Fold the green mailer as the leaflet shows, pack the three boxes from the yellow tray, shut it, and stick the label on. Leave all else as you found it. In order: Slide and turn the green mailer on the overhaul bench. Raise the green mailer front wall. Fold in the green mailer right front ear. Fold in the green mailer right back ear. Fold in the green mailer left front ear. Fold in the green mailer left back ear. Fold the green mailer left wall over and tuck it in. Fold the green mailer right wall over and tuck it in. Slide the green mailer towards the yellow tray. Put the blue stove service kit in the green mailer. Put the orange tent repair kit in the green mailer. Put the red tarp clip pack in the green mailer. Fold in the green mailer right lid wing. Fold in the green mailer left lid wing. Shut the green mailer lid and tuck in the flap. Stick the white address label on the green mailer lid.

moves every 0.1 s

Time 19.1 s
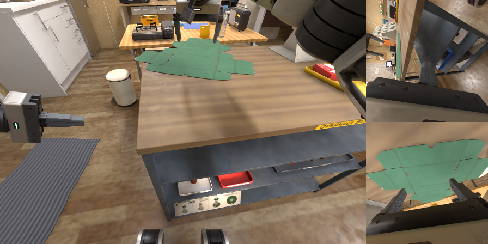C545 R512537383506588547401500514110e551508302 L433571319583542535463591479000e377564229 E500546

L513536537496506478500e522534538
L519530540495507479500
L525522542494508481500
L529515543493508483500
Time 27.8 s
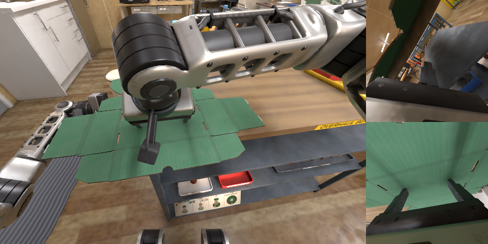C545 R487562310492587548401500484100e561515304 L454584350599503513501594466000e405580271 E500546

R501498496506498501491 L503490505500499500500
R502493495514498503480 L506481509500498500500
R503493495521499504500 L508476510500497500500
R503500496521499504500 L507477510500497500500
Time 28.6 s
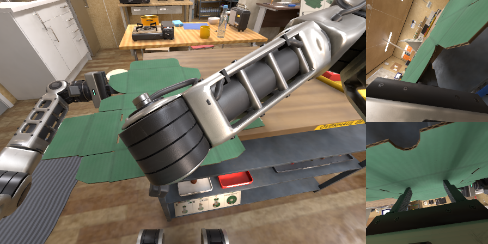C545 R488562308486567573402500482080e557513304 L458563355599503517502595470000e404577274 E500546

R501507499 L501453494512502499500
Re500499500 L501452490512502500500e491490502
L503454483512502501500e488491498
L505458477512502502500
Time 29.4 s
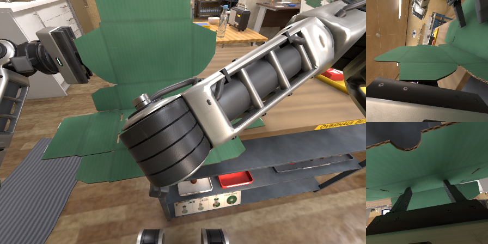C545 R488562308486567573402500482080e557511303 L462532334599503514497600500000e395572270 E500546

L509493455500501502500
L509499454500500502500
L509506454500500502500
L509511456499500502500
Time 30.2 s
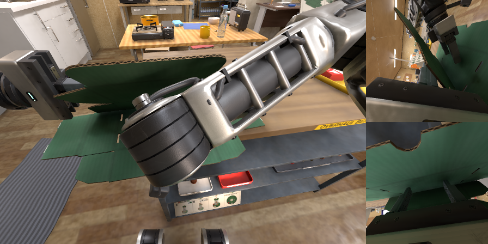C545 R488562308486567573402500482080e557511303 L467535307599506514494600499000e387576248 E500546

L496492520
L493486538500501499500
L491487549501501498500
L490494551501500497500
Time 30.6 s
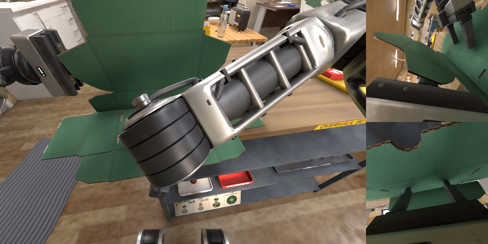C545 R488562308486567573402500482080e557511303 L464530323599504513496600500000e389573260 E500546

L490503551500500497500
L489511549499500498500
L483518541496499498500
R500506500 L474520531495498498500
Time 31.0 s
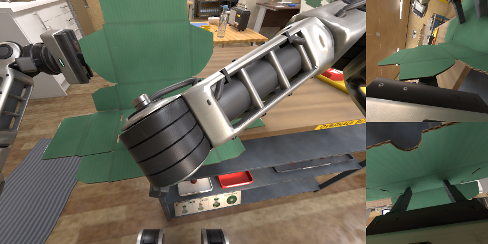C545 R488562308486567573402500482080e557511303 L458535341599501513499600496000e396571272 E500546

R500498500 L462515515496499498500
R501489500 L454508502
R500488501 L449503493499499500500
L452501491
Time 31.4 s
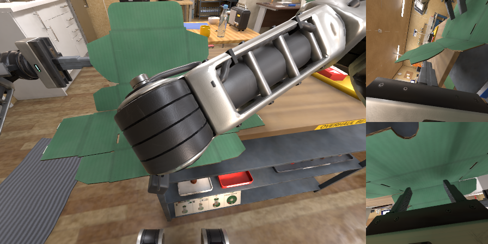C545 R488558308486568572402500482080e558510303 L438538342599500514501600493000e393569270 E500546

L470501494
L489500498
L500500500
hold
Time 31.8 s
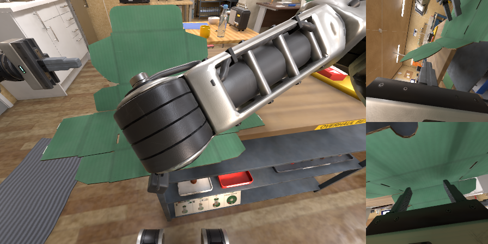C546 R488558308486568572402500482080e558510303 L433539341599500514501600493000e390567268 E500546

hold
hold
R500499500 L500499500e498496499
R500495500e499494500 L500495500e498492499
R500490500e499489500 L500490500e499488500
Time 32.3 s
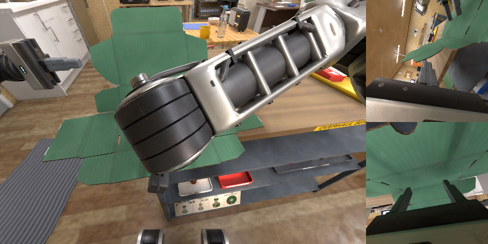C546 R488559308486568572402500482080e558511303 L433539341599500514501600493000e390568268 E500546

R500484500e499484500 L500485500e500484500
R500479500e499479500 L500480500e500479500
R500475500e500476500 L500475500e499476501
R500473500e500475499 L500472500e499475502
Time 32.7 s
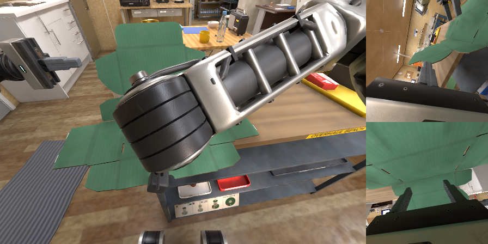C546 R488558308486568572402500482080e558511303 L433538341599500514501600493000e390568268 E500546

R500474500e500476499 L500474500e500476502
R500476500e500477500 L500476500e500477501
R500477500e500478500 L500478500e500478500
R501478500e500478500 L500478500e500478500
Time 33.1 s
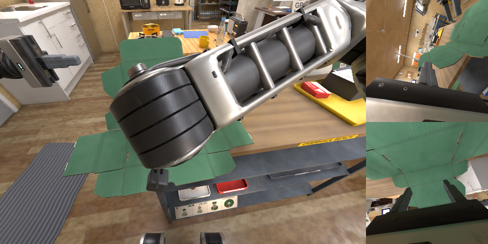C546 R488557308486568572402500482080e559510302 L433537341599500514501600493000e390567268 E500546

R500478500e500478500 L500478500e500478500
R500480500e499479500 L500480500e500478500
R500479500e499478500 L500478500e500478500
R500478500e499477500 L500478500e500477500
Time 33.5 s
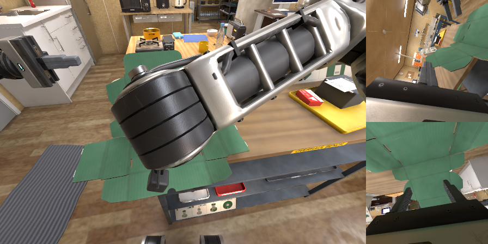C546 R488557308486568572402500482080e559511302 L433537341599500514501600493000e390568268 E500546

R500478500e499477500 L500478500e500477500
R500478500e499478500 L500479500e500477500
R500477500e499477500 L500477500e500477500
R500476500e499477500 L500476500e500477501
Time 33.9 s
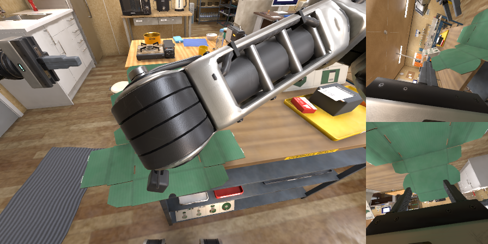C546 R488557308486568572402500482080e559511302 L433537341599500514501600493000e390568268 E500546

R500477500e499477500 L500477500e500477501
R500479500e499478500 L500479500e500478500
R500482500e499479500 L500482500e500479499
R500487500e498483501 L500486500e500482499
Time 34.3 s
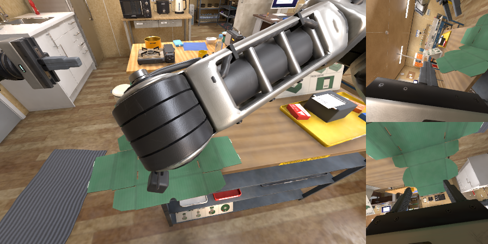C545 R488558308486568572402500482080e558511303 L433538341599500514501600493000e390568268 E500546

R500492500 L500492500
hold
hold
hold
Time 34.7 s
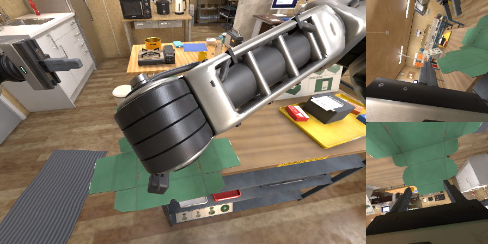C546 R488559308486568572402500482080e558510303 L433539341599500514501600493000e390567268 E500546

hold
hold
B497500502
B487500511
B472499524
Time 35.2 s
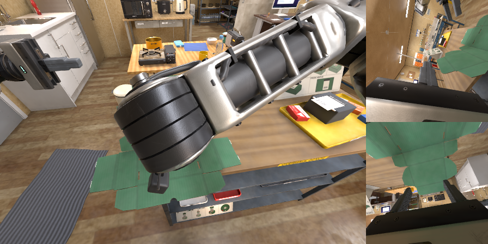C546 R488559308486569571402500482080e558510302 L433539341599500514501600493000e390567267 E500546

L498498496 B458499537
B448498544
R499499498 B445498547
B448498544
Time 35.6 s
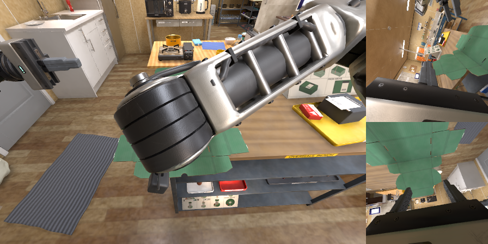C545 R488558308486568572402500482080e558510303 L433539341599500514501600493000e390567268 E500546

B458498536
B472499524
R501501502500500500500 B488500511
R501501503 L502502504
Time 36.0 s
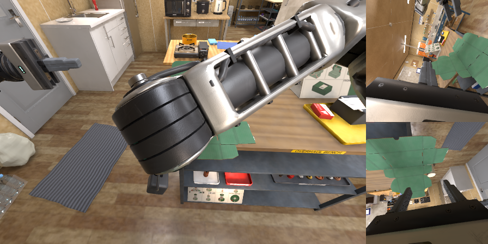C545 R488558308487568572402500482080e558510303 L433538341599500514501600494000e390567268 E500546

L501502503
hold
hold
hold
